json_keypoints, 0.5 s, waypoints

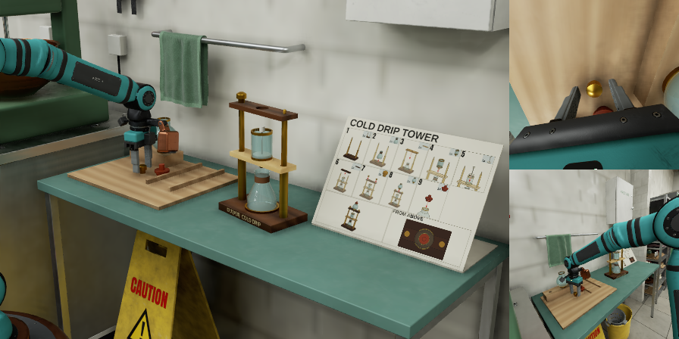R 646 163 815, 0 0 -100, 89 45 0, 53. Camera -262 -1679 1466, 56 77 -31, 81 -59 0
{"arm": {"points": [646.4, 162.5, 934.9, 613.4, 146.0, 815.0, 678.9, 179.1, 814.8]}}

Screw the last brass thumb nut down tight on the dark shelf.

{"arm": {"points": [646.1, 162.2, 934.8, 631.0, 154.7, 814.9, 660.7, 169.8, 814.8]}}
